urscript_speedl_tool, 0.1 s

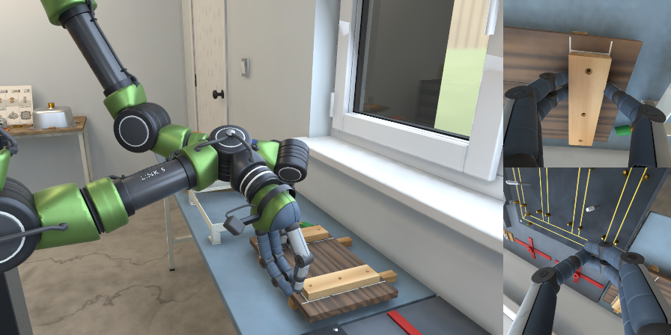R 65 338 465, 28 90 -33, -58 43 69, 0, tips 0 -3 145, 12 5 146, -12 6 146. L 70 453 815, 3 100 0, -36 1 93, 39, tips 0 28 145, 12 -28 146, -12 -29 147. Base. Camera 511, 0 31 95, 100 0 0

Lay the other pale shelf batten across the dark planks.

speedl(in_tool([0.000, 0.000, 0.000, 0.00, 0.00, 0.00]), a=5) # right
rq_move(255) # right
set_thumb([0.000, 0.000, 0.000]) # right
set_index([0.000, 0.000, 0.000]) # right
set_middle([0.000, 0.000, 0.000]) # right
speedl(in_tool([0.001, -0.001, 0.009, 0.00, 0.00, 0.00]), a=5) # left
rq_move(205) # left
set_thumb([0.000, 0.000, 0.000]) # left
set_index([0.000, 0.000, 0.000]) # left
set_middle([0.000, 0.000, 0.000]) # left
set_base([0.000, 0.000, 0.00])
